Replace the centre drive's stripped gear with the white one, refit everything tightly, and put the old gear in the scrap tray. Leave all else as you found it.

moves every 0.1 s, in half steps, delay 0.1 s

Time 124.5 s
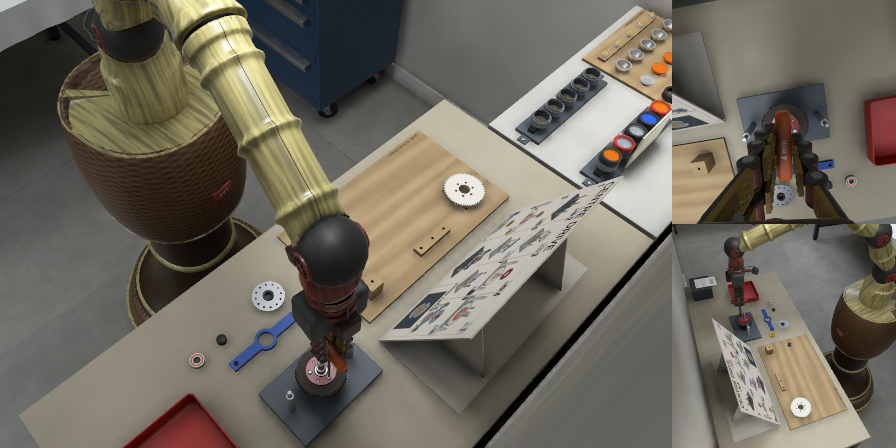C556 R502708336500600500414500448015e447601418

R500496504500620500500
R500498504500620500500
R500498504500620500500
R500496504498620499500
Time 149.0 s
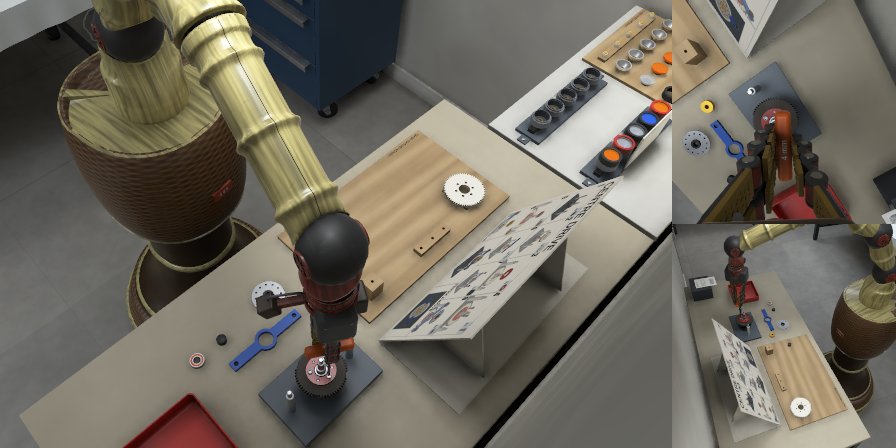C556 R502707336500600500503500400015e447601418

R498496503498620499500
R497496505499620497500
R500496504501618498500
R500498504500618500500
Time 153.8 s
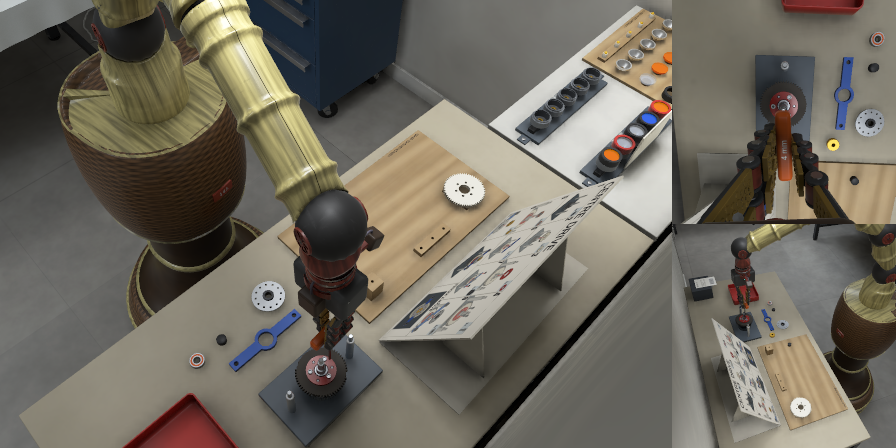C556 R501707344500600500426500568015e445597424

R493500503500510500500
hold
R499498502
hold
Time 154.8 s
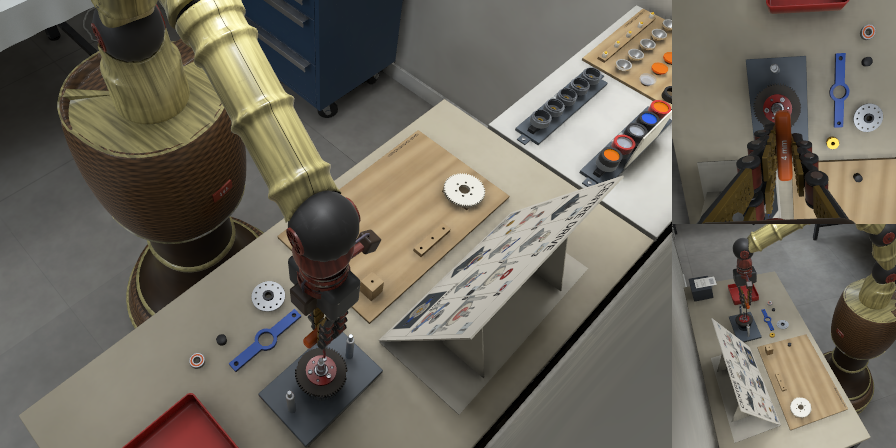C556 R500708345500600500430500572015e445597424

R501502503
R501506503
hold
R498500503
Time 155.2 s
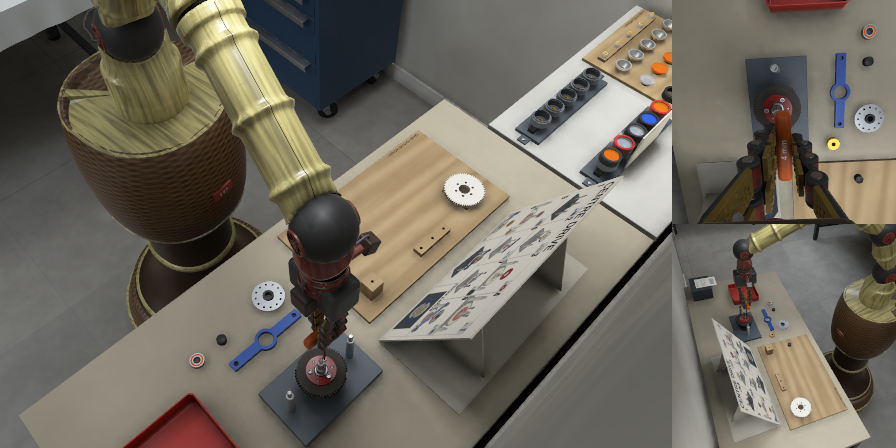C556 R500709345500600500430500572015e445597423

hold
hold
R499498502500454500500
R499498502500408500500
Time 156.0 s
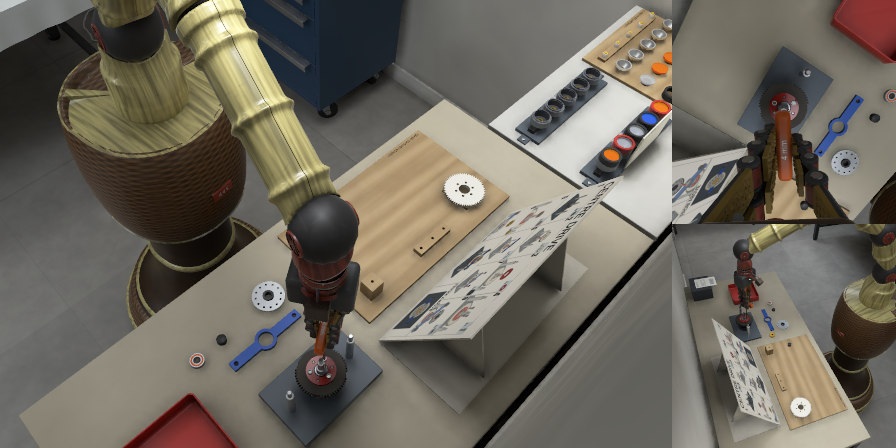C556 R500709344500600500400500508015e445597423

R499498502500382500500
R499498502500382500500
R501498503500382500500
R501498503499382502500
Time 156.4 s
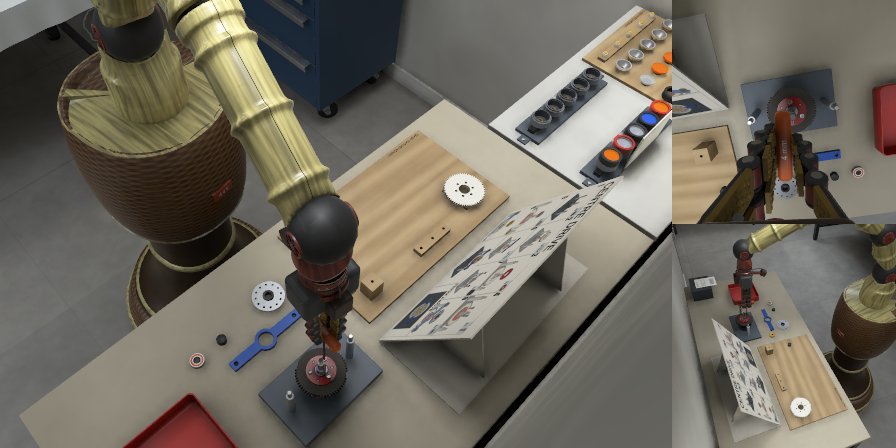C556 R500709344500600500435500424015e445597423

R501498503499382502500
R501498503500382500500
R501498503500382500500
R501498503500382500500
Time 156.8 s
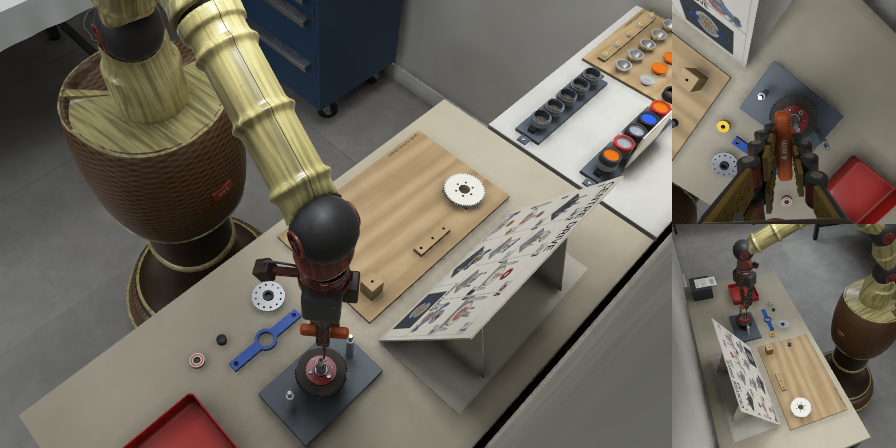C556 R500709344500600500502500400015e445597423

R501498503500382500500
R501498503500384500500
R500498504500384500500
R500498504500382500500
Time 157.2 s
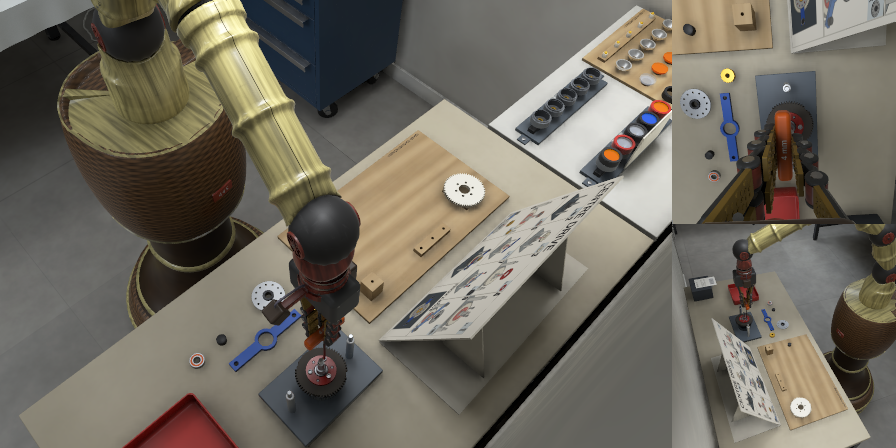C556 R500709344500600500575500434015e445597423

R500498504500382500500
R500498504500390500500
R500498504500428500500
R501498503500470500500
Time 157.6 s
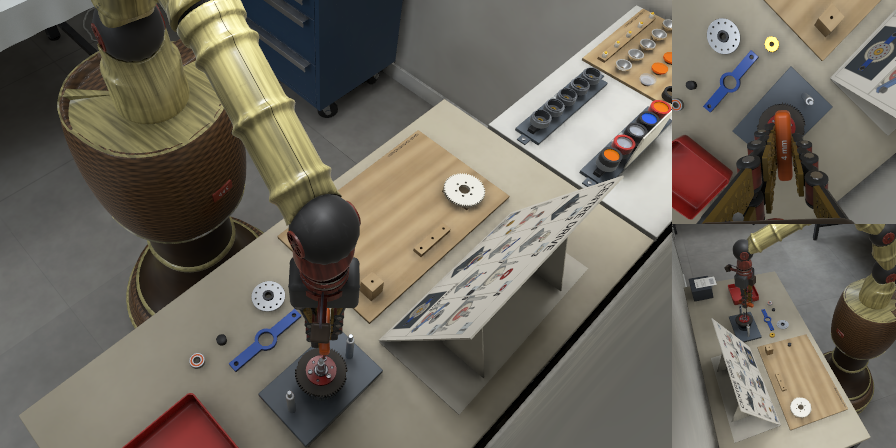C556 R500709344500600500599500517015e445597423

hold
hold
R498490503500510500500
R498484503500526500500
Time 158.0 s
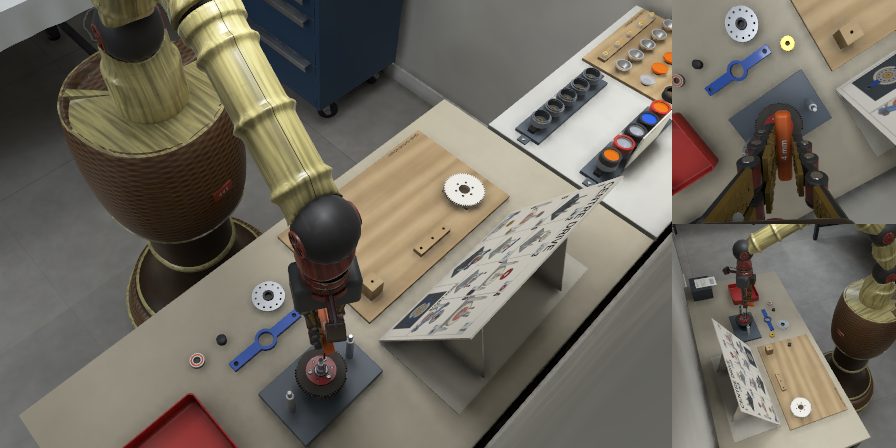C556 R500709344500600500597500523015e446597423

R499482502500562500500
R499486502500598500500
R499496502500616500500
R499498502498618499500
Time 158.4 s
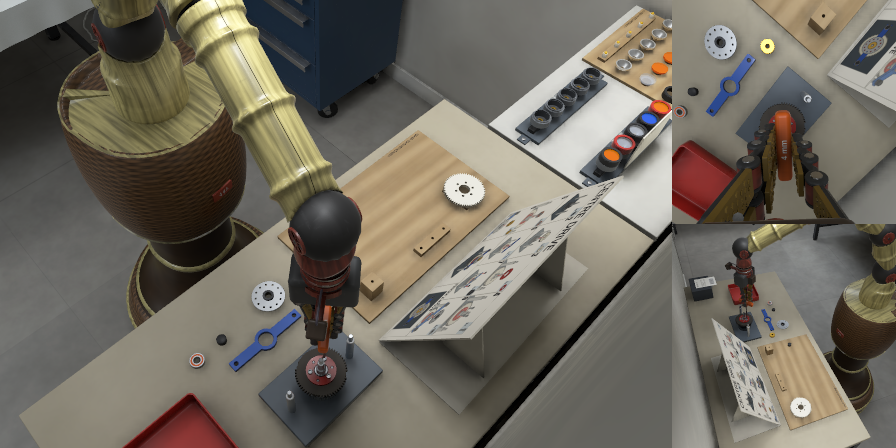C556 R500707344500600500596500472015e445597423

R499498502498618499500
R498496503498620499500
R498496503500620500500
R498496503500620500500
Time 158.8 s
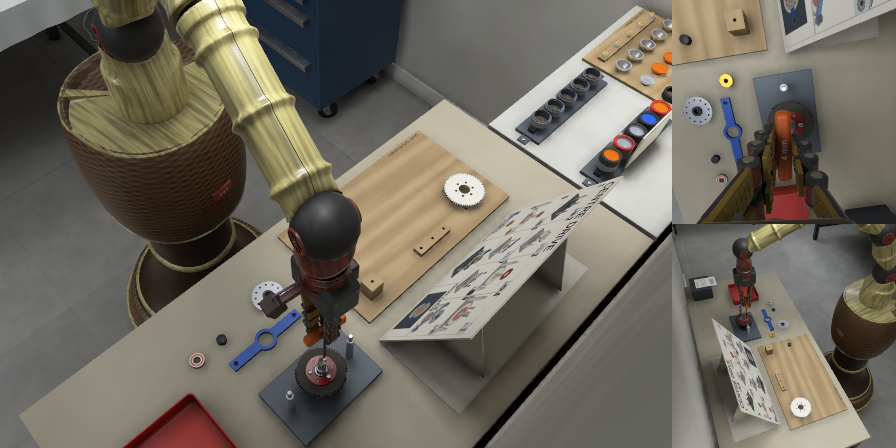C556 R500707344500600500553500415015e445597424

R499496502501620498500
R499496502498620499500
R496496502498618499500
R498498503500618500500
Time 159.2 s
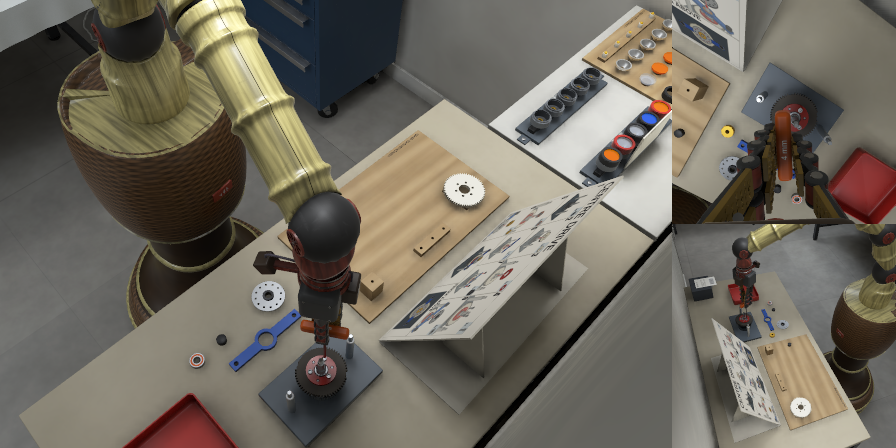C556 R500707344500600500461500408015e445597424

R498498503501620498500
R498498503500620500500
R498496503498620499500
R500496504498620499500
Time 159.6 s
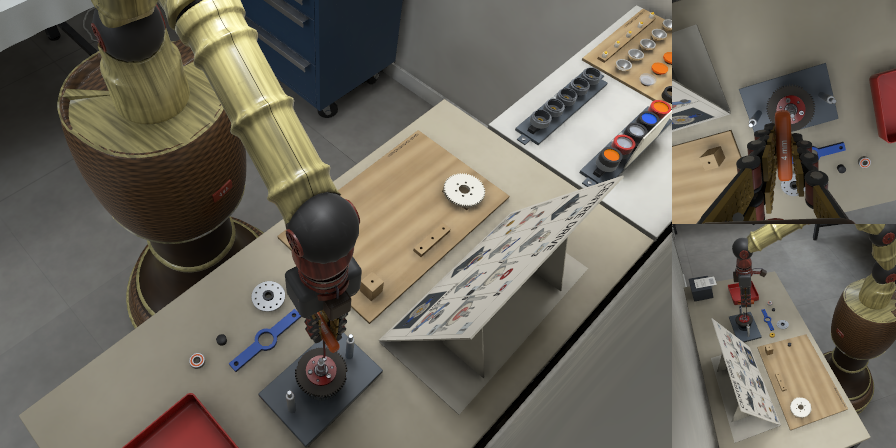C556 R500708344500600500409500458015e445597423

R500496504498620499500
R500496504500620500500
R501496503501620498500
R501496503499618497500
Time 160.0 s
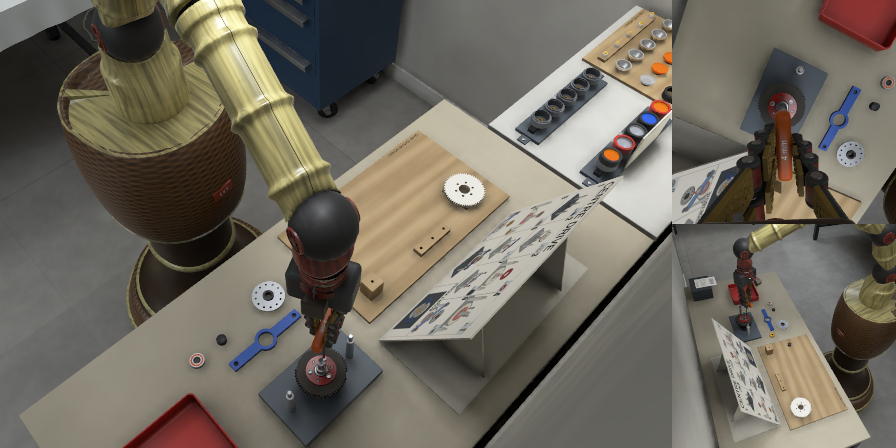C556 R500708345500600500413500550015e445597423

R501498503498618499500
R500496504500620500500
R500496504500620500500
R499496502498616499500
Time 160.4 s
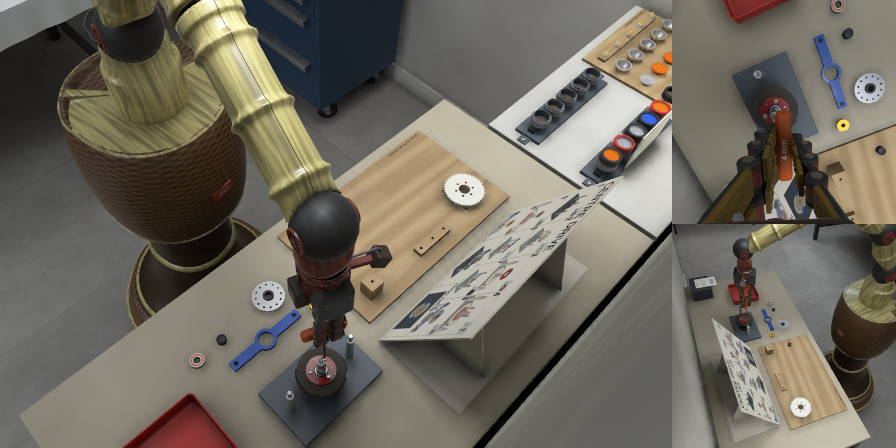C556 R500708345500600500469500595015e445597424

R499498502498590499500
R499500502500560500500
R501502503500530500500
R501506503
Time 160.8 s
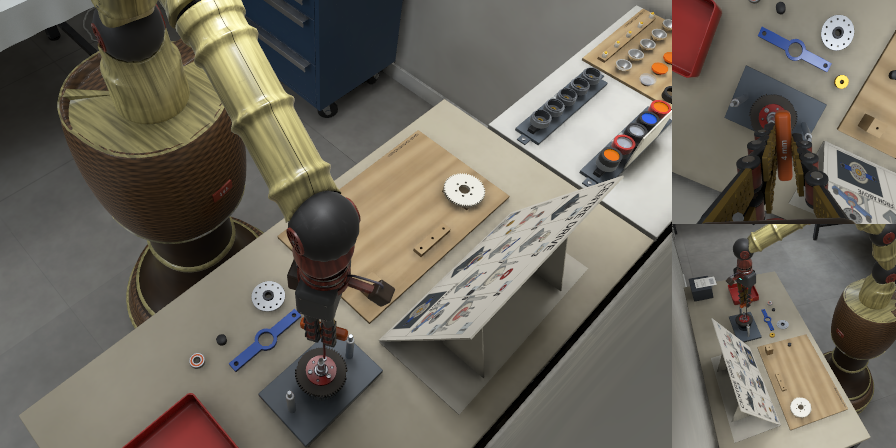C556 R500708345500600500535500594015e445597423

hold
hold
hold
R498498503500452500500
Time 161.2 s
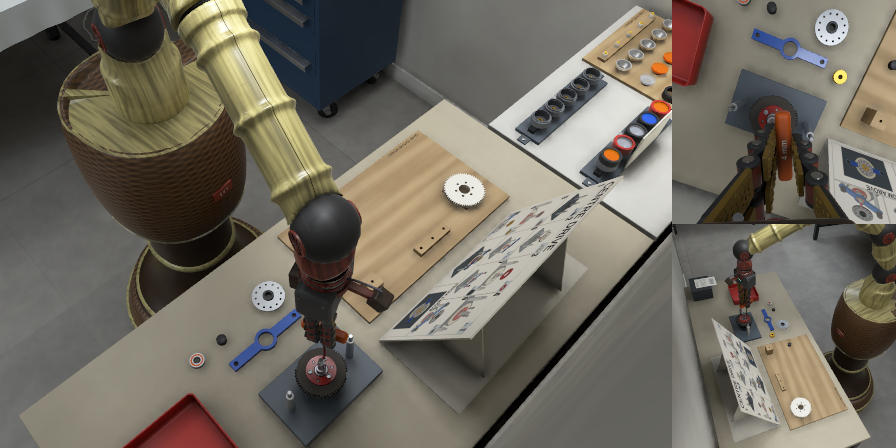C556 R500709345500600500537500593015e445597423

R498498503500402500500
R498498503500376500500
R498498503500376500500
R499498502502374501500
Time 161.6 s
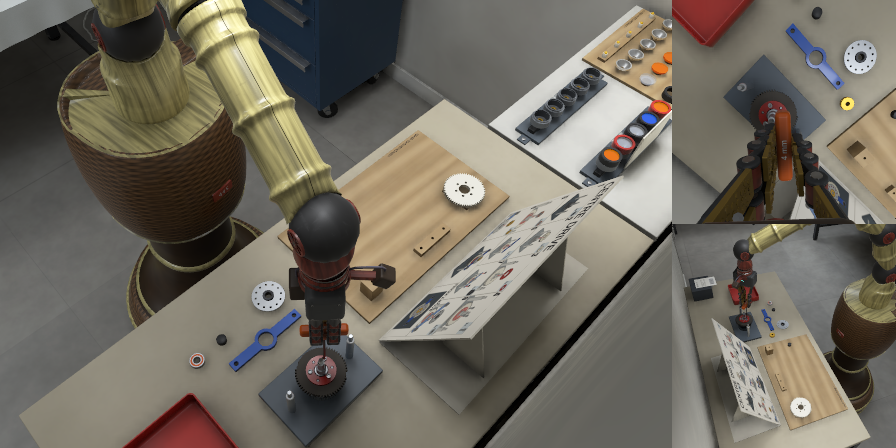C556 R500709345500600499483501599015e445597423

R499498502502374501500
R499498502500374500500
R498498503500376500500
R499498502500374500500
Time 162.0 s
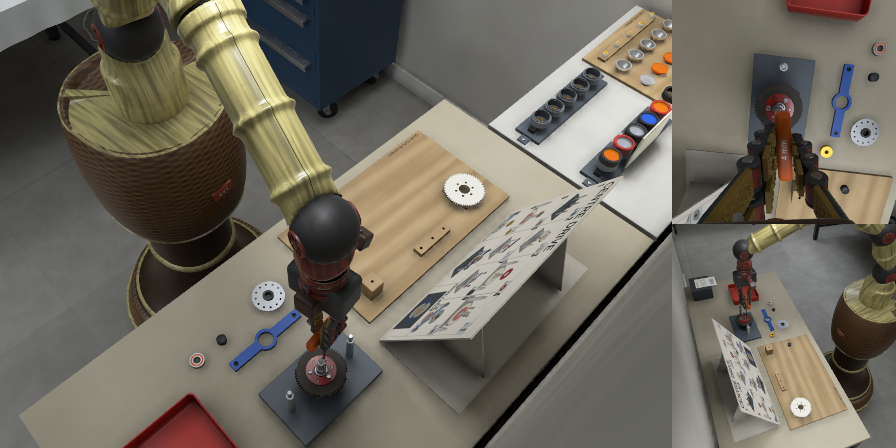C556 R500709345500600500408500539015e445597423

R499498502500374500500
R499498502502374501500
R499498502500376500500
R499498502500374500500
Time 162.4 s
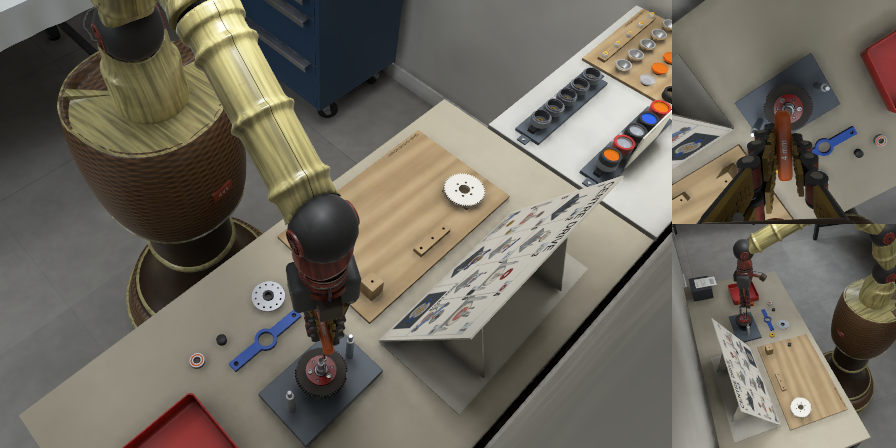C556 R500709344500600500407500464015e445597423

R499498502500374500500
R501498503500374500500
R501498503500376500500
R501498503500376500500
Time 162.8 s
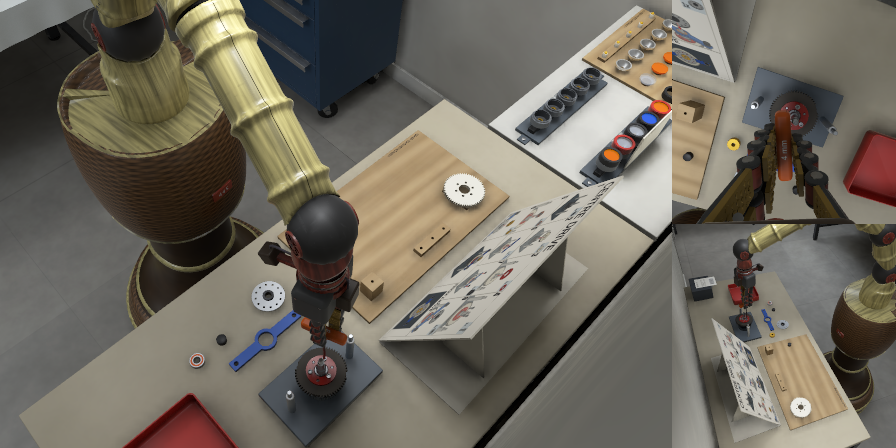C556 R500709344500600500469500405015e445597423

R501498503500374500500
R501498503499374502500
R501498503499374502500
R501498503500374500500
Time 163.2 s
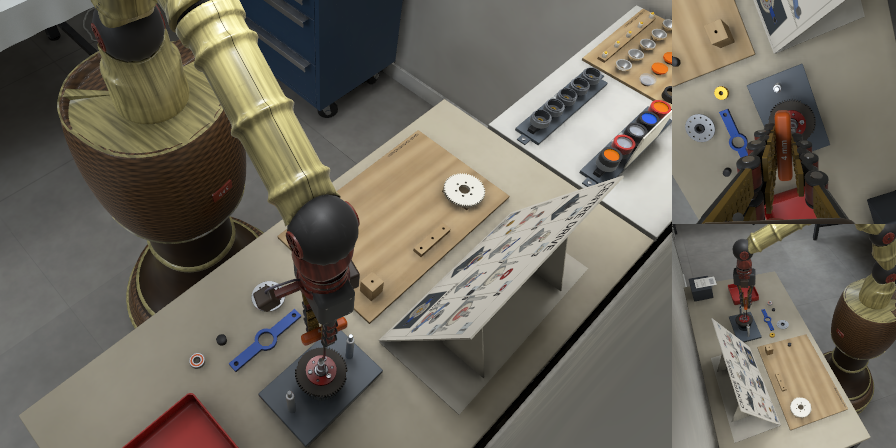C556 R500709344500600500554500416015e445597423

R500498504500374500500
R500498504500376500500
R500498504500384500500
R500498504500424500500
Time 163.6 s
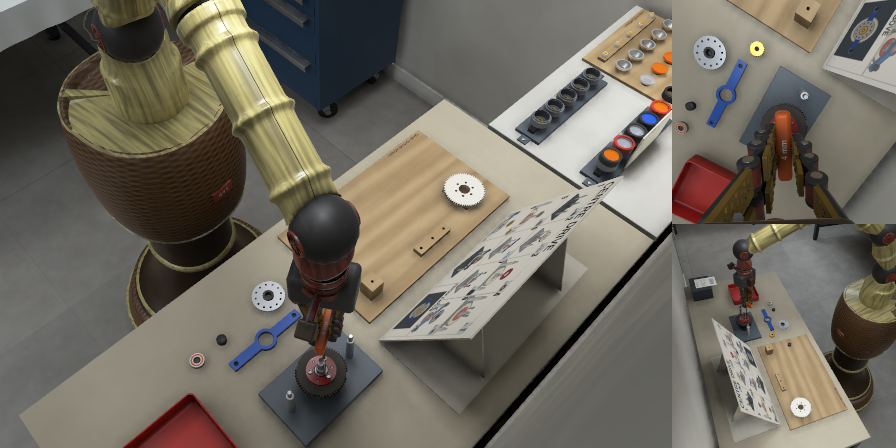C556 R500709344500600500599500489015e445597423

R500498504500468500500
hold
R499498502
hold
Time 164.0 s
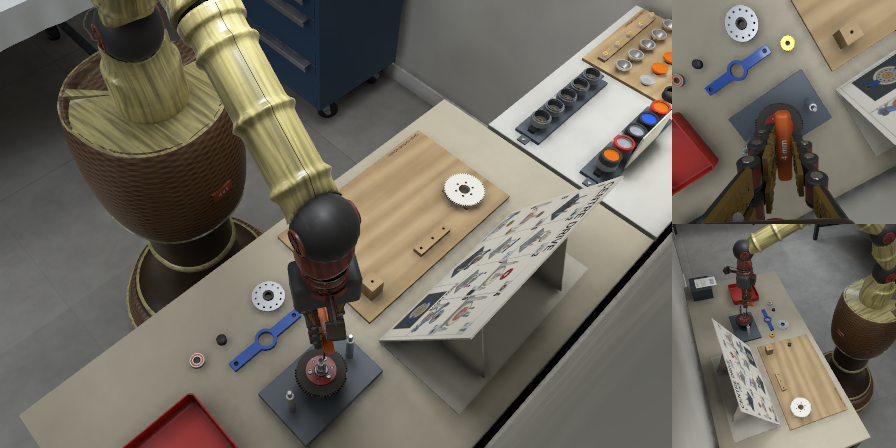C556 R500709344500600499597500523015e445597423

R499490502500510500500
R499484502500526500500
R499482502500562500500
R499488502500598500500
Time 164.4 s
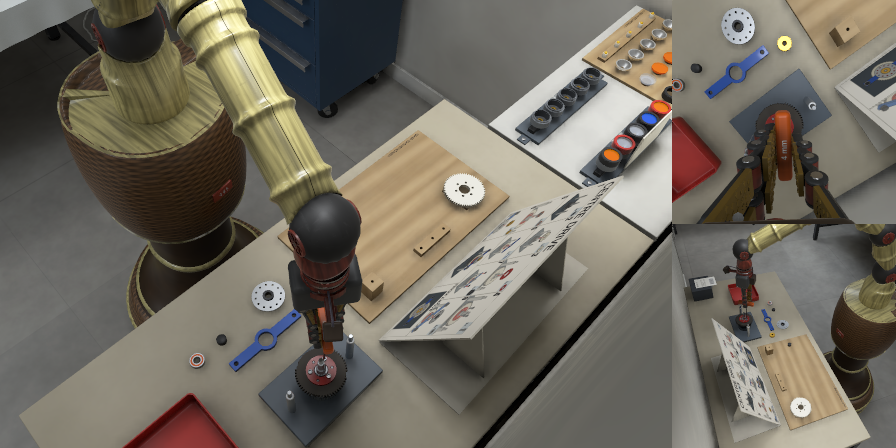C556 R500708344500600500599500511015e445597424

R498496503500616500500
R499498502498618499500
R499498502498618499500
R499496502500620500500
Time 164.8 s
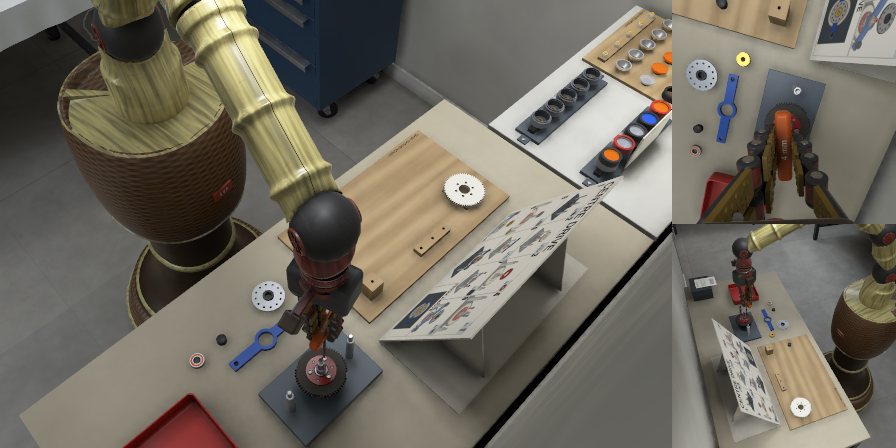C556 R500707344500600500583500444015e445597423

R498496503500620500500
R498496503500620500500
R498496503498620499500
R498496503498620499500
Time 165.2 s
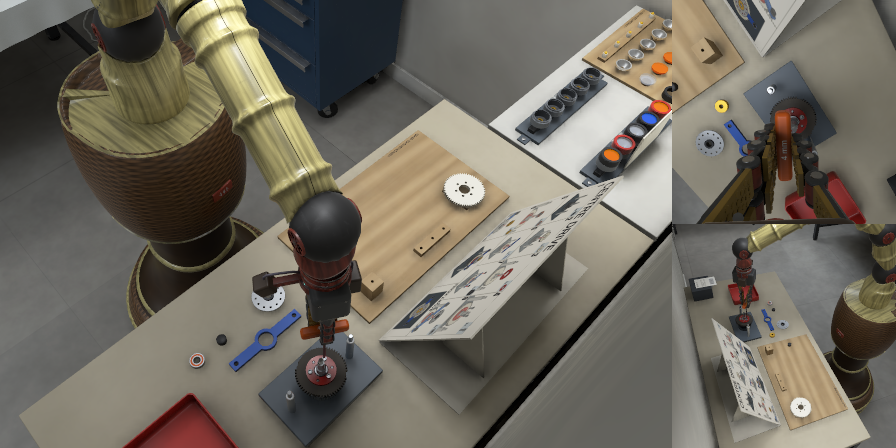C556 R500707344500600500503500400015e445597423

R498496503498620499500
R498498503501618498500
R499498502501618498500
R499498502500620500500
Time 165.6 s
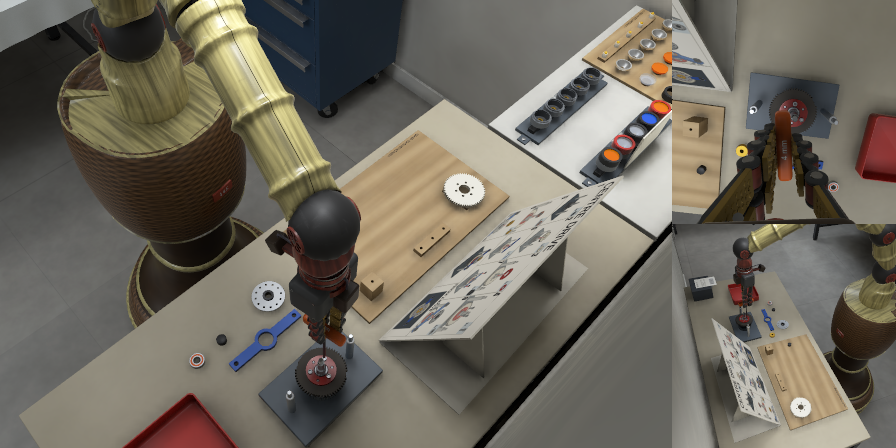C556 R500707344500600500427500431015e445597423

R498496503500620500500
R500496504498620499500
R500496504498620499500
R500496504498620499500
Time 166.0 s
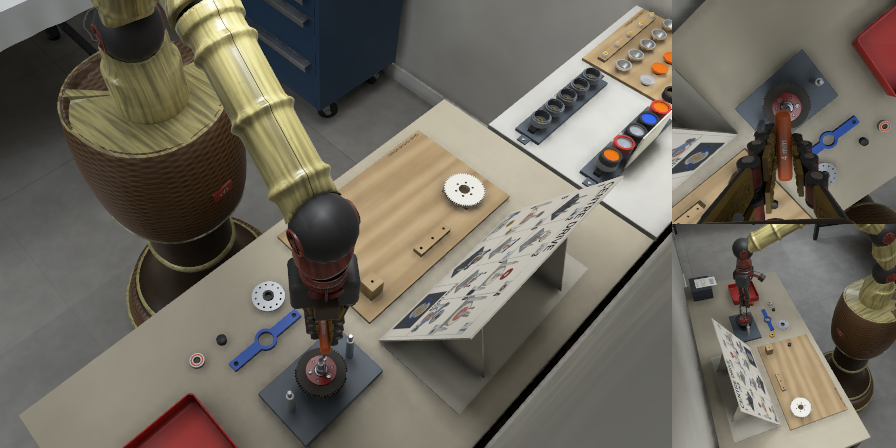C556 R500708344500600500400500509015e445597424

R498496503500620500500
R499496502500620500500
R501496503498620499500
R501498503498618499500
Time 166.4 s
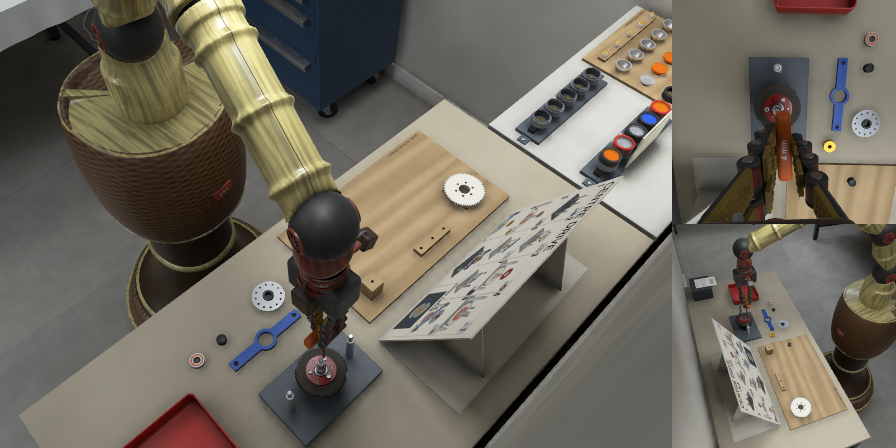C556 R500708345500600500433500574015e445597423

R500496504498618499500
R500496504499614497500
R501496503498590499500
R499500502500560500500
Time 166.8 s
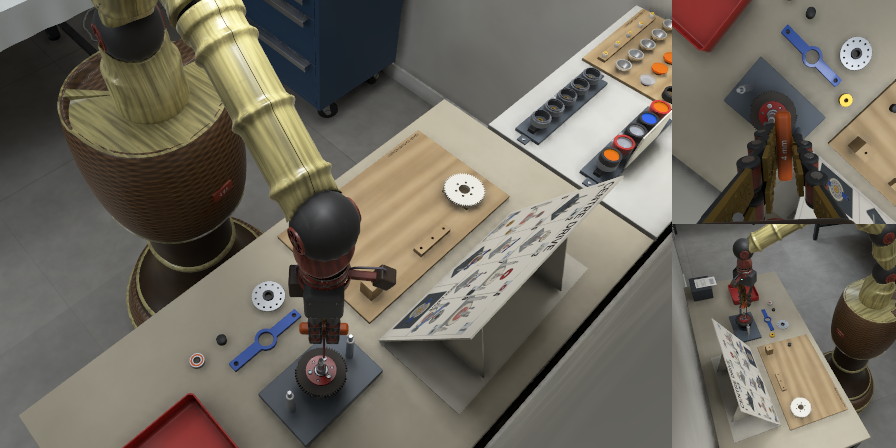C556 R500708345500600500518500598015e445596424

R499504502500532500500
R499506502
hold
hold
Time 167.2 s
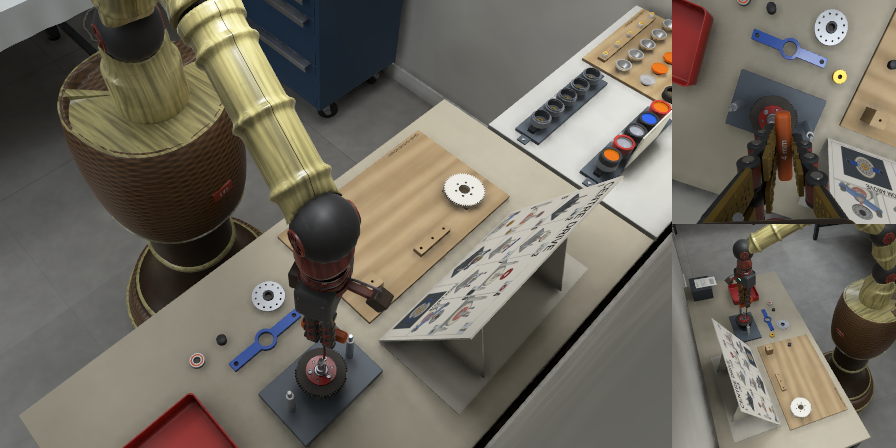C556 R500709345500600500537500593015e445597423

hold
hold
R499500502
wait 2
R498500503500450500500
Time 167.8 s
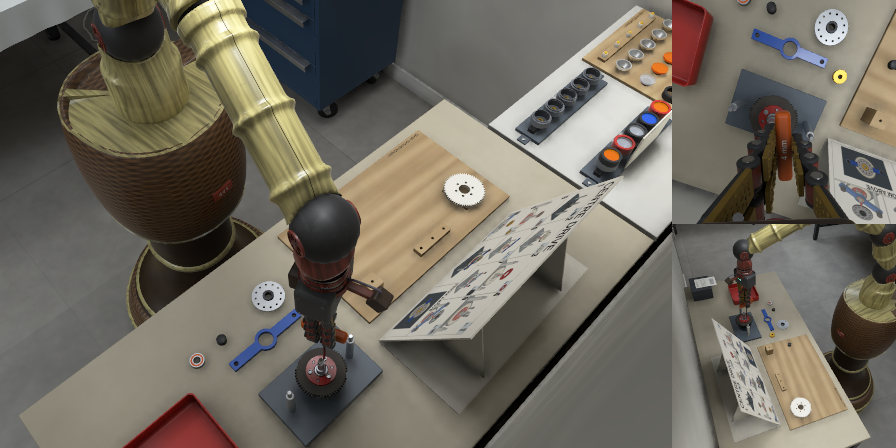C556 R500709345500600500537500593015e445597423

R498500503500402500500
R498500503500376500500
R498500503500374500500
R496500502500372500500
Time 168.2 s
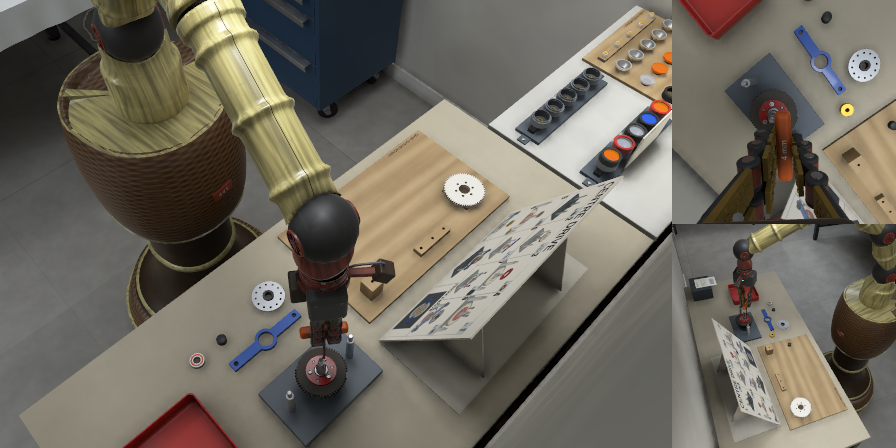C556 R500709345500600500463500593015e445597423

R496500502500372500500
R499500502500374500500
R499500502499374502500
R499500502499374502500
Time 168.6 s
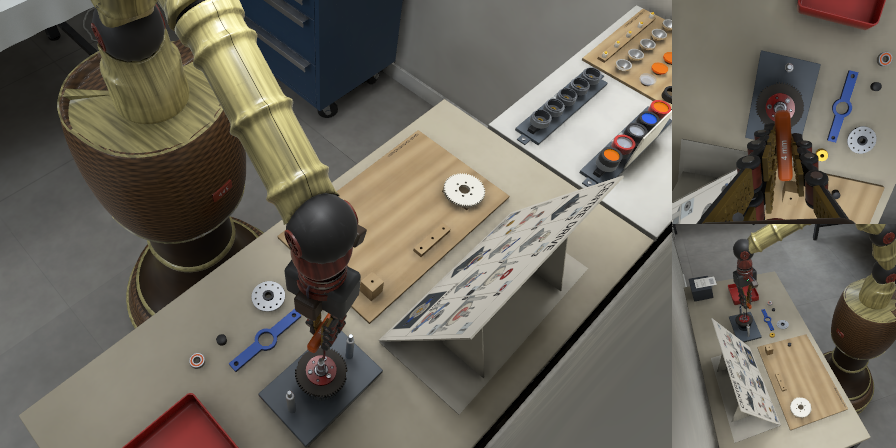C556 R500709344500600500409500540015e445597423

R499500502500372500500
R499500502500372500500
R499500502500372500500
R499500502500374500500
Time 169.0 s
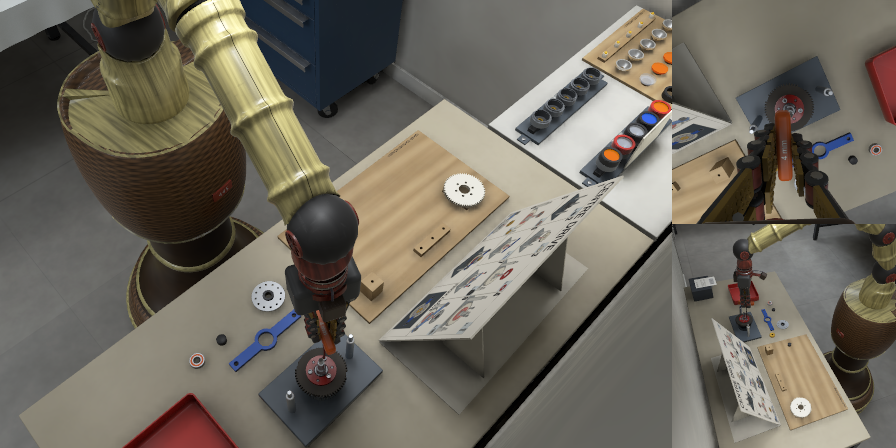C556 R500709344500600500411500454015e445597423

R499500502500374500500
R501500503499374502500
R501500503499372502500
R501500503500372500500
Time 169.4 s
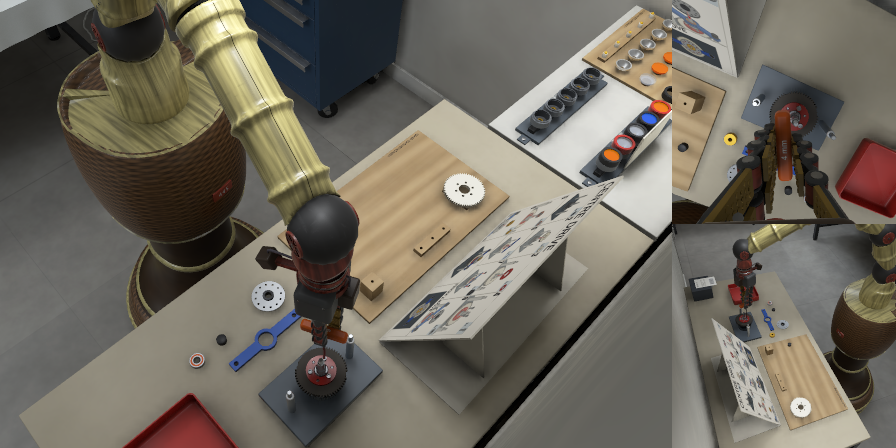C556 R500709344500600500490500401015e445597423

R499500502500372500500
R499500502500374500500
R500500504500374500500
R500500504499374502500
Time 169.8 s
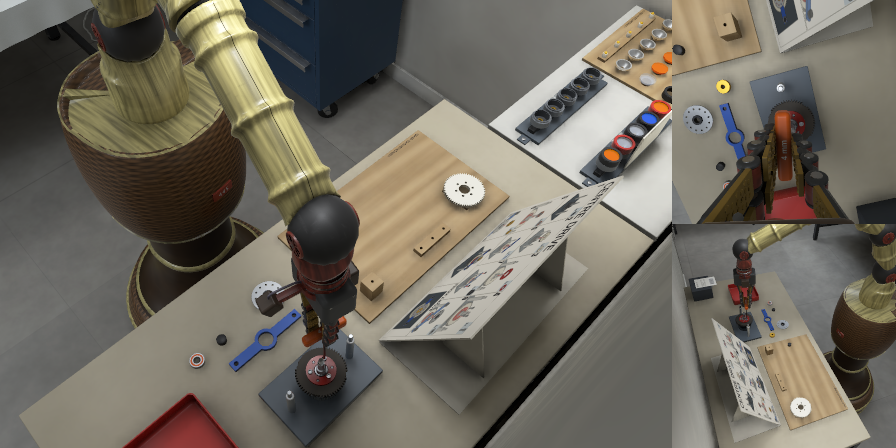C556 R500709344500600500563500422015e445597423

R500500504499372502500
R500500504500372500500
R498500503500380500500
R498500503500422500500
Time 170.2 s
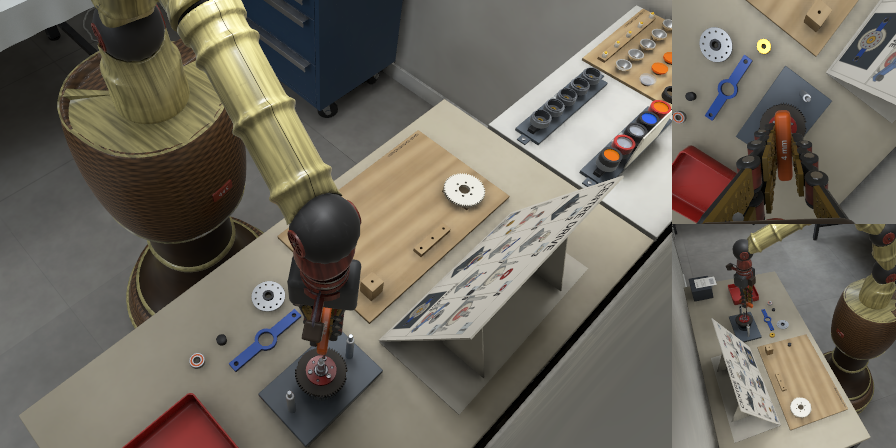C556 R500709344500600500600500499015e445597423

hold
R499500502500494500500
hold
hold
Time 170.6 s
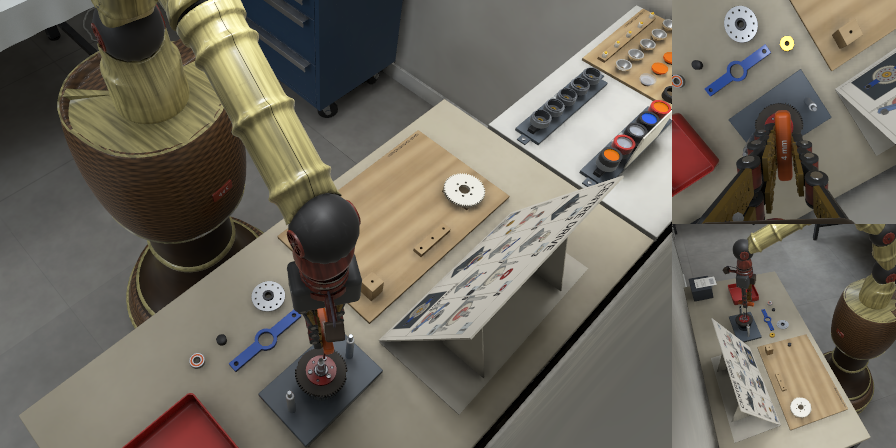C556 R500709344500600500597500523015e445597423

R498492503500510500500
R498484503500526500500
R498484503500560500500
R499490502500596500500
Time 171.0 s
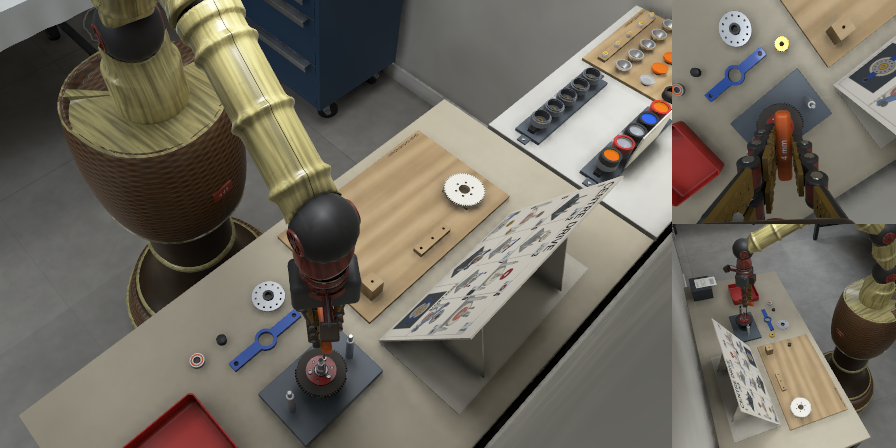C556 R500707344500600500599500510015e445597423

R499496502500616500500
R499496502500618500500
R499496502498618499500
R498496503498620499500
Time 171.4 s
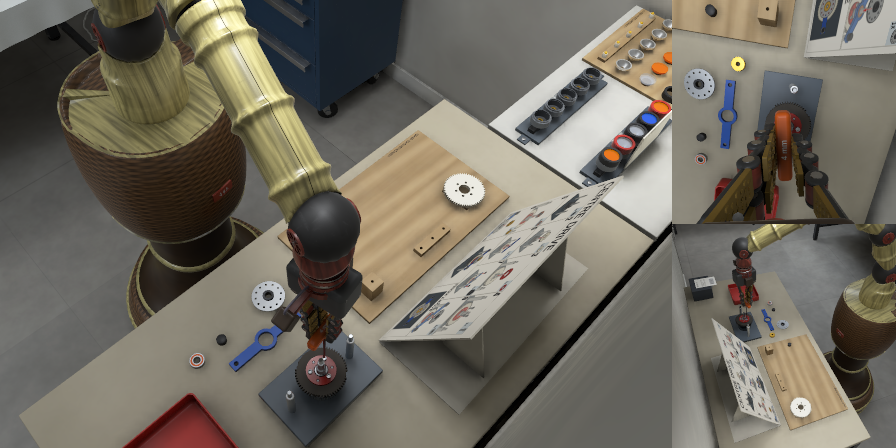C556 R500707344500600500577500436015e445597423

R498496503500620500500
R498496503500620500500
R499498502500620500500
R499498502500620500500
